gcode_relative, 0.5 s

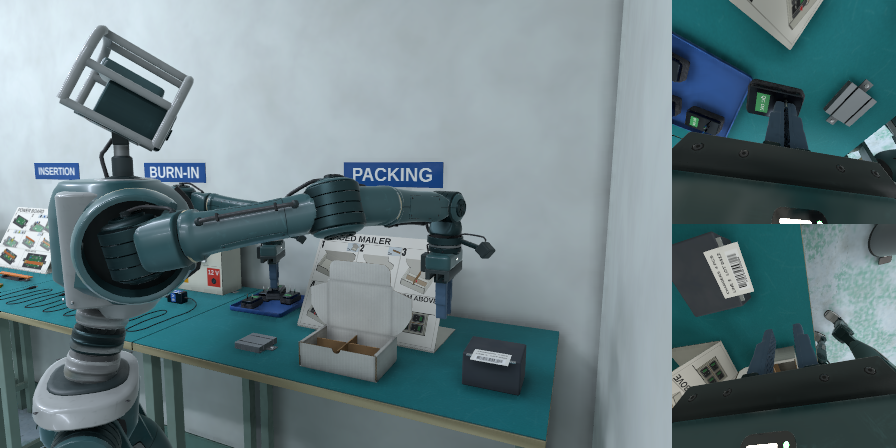R 612 -230 190, 0 0 -100, -75 -66 0, 24. L 406 330 129, 2 -1 -100, -49 -87 0, 3. Base. Camera 67 -1016 493, 37 92 -14, 93 -37 -1

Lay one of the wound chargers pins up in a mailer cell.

T2 G91 G1 X-19.1 Y-107.4 Z-4.2 A0.6 B0.0 C-39.1 S0.2
